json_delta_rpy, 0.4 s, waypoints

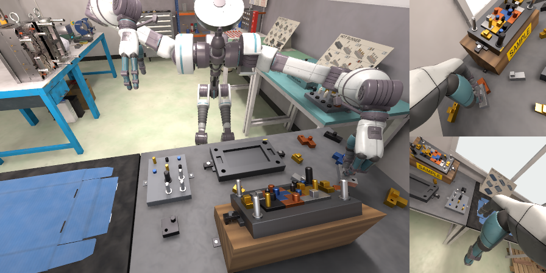R 551 -338 284, 0 0 -100, 100 0 0, 119, tips 21 -14 152, 30 130 154, 6 130 155. L 864 411 89, 1 0 -100, -97 25 -1, 0, tips 21 -45 153, 24 -74 155, 8 -50 84. Base. Camera 1270 -65 573, -77 -1 -64, 0 100 -1

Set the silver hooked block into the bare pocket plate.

{"right": {"position": {"x": -0.5, "y": -0.3, "z": 0.3}, "rotation": {"roll": 0.0, "pitch": -0.1, "yaw": 0.0}}, "left": {"position": {"x": -19.2, "y": -55.9, "z": 20.7}, "rotation": {"roll": -0.3, "pitch": -0.2, "yaw": 25.6}, "thumb": {"thumb_x": 3.7, "thumb_y": -21.0, "thumb_z": -7.2}, "index": {"index_x": 4.1, "index_y": 20.5, "index_z": -8.2}, "middle": {"middle_x": -0.1, "middle_y": -0.2, "middle_z": -0.1}}, "base": {"forward": 0.0, "left": 0.1, "turn_left": 0.0}}
